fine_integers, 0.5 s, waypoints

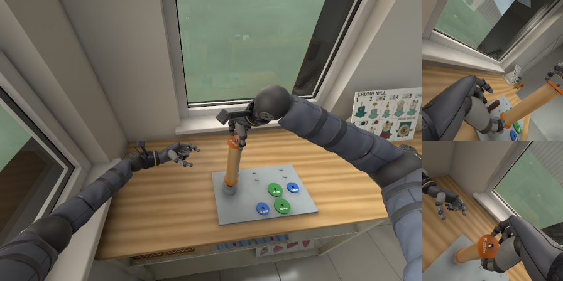R 534 -104 333, -1 0 -100, 96 27 -1, 34, tips 15 11 124, 15 76 126, 6 44 71, -10 40 63, -21 40 57. L 586 48 191, -34 -93 -17, -94 34 0, 43, tips 15 -7 124, 15 -86 125, 6 -44 74, -10 -40 66, -21 -39 60. Base. Camera 132 -4 726, 71 -3 -70, -5 -100 0
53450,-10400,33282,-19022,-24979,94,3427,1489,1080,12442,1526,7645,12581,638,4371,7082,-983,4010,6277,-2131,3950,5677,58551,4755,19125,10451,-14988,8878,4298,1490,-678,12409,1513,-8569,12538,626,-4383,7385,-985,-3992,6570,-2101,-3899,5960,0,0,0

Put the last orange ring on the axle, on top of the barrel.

53381,-10376,33089,-19021,-24985,89,1987,1555,1450,12435,1557,7352,12554,636,4370,7134,-992,4026,6322,-2102,3948,5666,58528,4769,19142,10449,-14987,8879,4287,1484,-663,12412,1517,-8557,12537,628,-4395,7322,-991,-3988,6555,-2068,-3893,5967,-21,0,6
